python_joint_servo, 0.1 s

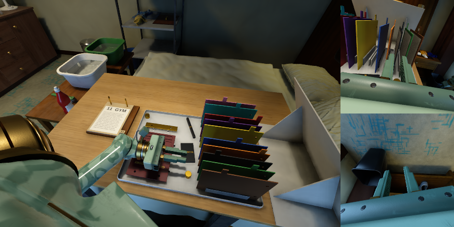R joints -21 19 -15 47 129 28 -72, 23 -442 456, 10 -41 -91, 79 59 -18, 30. L joints -16 21 7 110 133 -71 107, 364 182 883, 48 -88 -1, -88 -48 0, 15. Torso joints 324. Base. Head 39 46. Camera 134 51 1361, 54 44 -72, 63 -78 0
right.servo_j([-0.369, 0.324, -0.264, 0.813, 2.243, 0.485, -1.250])
right.gripper.move(0.030)
left.servo_j([-0.280, 0.368, 0.123, 1.912, 2.324, -1.246, 1.859])
left.gripper.move(0.015)
torso.move(0.324)
base.move(0.000, 0.000, 0.000)
head.move(0.681, 0.802)

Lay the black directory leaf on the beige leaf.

head.move(0.679, 0.803)
